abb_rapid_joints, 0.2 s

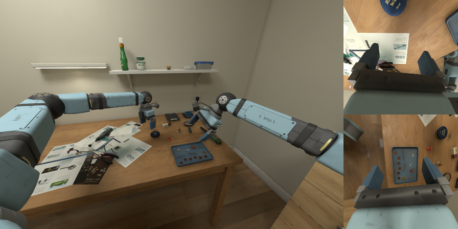R joints 88 1 -79 70 -72 74 -81, 602 179 227, -21 54 -81, 58 74 34, 94. L joints 104 63 -108 87 97 -85 10, 628 513 154, -1 0 -100, -22 -98 0, 94. Torso joints 153. Camera 147 47 508, 79 47 -40, 51 -86 0
T_ROB_R: MoveAbsJ [87.6,1.0,-79.0,69.5,-71.6,73.6,-81.3], vmax, fine, tool0;
T_ROB_R: g_MoveTo 94.0;
T_ROB_L: MoveAbsJ [103.9,62.8,-108.2,87.1,96.6,-84.9,10.3], vmax, fine, tool0;
T_ROB_L: g_MoveTo 94.0;
Set_torso [153.1];

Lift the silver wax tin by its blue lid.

T_ROB_R: MoveAbsJ [84.4,0.6,-77.6,68.7,-71.2,67.9,-78.1], vmax, fine, tool0;
T_ROB_L: MoveAbsJ [100.4,57.3,-108.4,76.9,98.0,-82.0,2.9], vmax, fine, tool0;
